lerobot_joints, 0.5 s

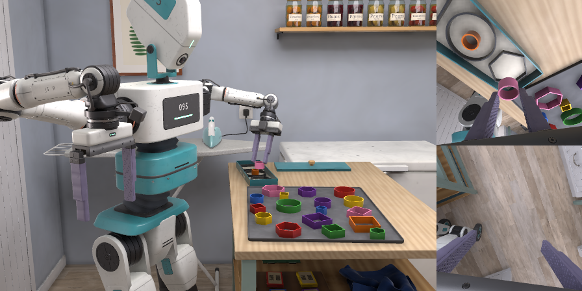R joints 36 108 -24 105 108 -99 7, 307 -522 1096, 0 0 -100, 0 -100 0, 128. L joints 85 122 -94 106 -63 89 -107, 183 499 957, 2 -46 -89, 100 3 0, 40. Torso joints 395. Base. Camera 975 -1213 1418, -49 85 -21, 87 50 -1
{"right_j1.pos": 36.0, "right_j2.pos": 108.4, "right_j3.pos": -23.9, "right_j4.pos": 104.5, "right_j5.pos": 107.9, "right_j6.pos": -98.8, "right_j7.pos": 6.7, "right_grip.pos": 100, "left_j1.pos": 85.2, "left_j2.pos": 122.5, "left_j3.pos": -93.9, "left_j4.pos": 105.8, "left_j5.pos": -63.2, "left_j6.pos": 89.4, "left_j7.pos": -107.3, "left_grip.pos": 31, "t1.pos": 394.7, "forward.pos": 0.0, "left.pos": 0.0, "turn_left.pos": 0.0}

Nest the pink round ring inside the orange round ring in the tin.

{"right_j1.pos": 35.6, "right_j2.pos": 108.2, "right_j3.pos": -22.9, "right_j4.pos": 104.1, "right_j5.pos": 108.0, "right_j6.pos": -99.6, "right_j7.pos": 6.6, "right_grip.pos": 100, "left_j1.pos": 84.8, "left_j2.pos": 125.4, "left_j3.pos": -97.4, "left_j4.pos": 89.3, "left_j5.pos": -63.5, "left_j6.pos": 92.3, "left_j7.pos": -121.1, "left_grip.pos": 28, "t1.pos": 390.5, "forward.pos": -0.3, "left.pos": 0.0, "turn_left.pos": 0.0}
